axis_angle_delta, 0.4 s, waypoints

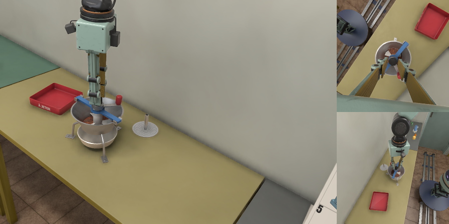R 652 157 193, 0 -1 -100, 86 51 -1, 40. Camera 71 -470 714, 71 44 -55, 59 -80 12

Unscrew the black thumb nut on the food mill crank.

position: 0.0 0.0 0.0; rotation: 0.00 -0.01 -1.00 39.5
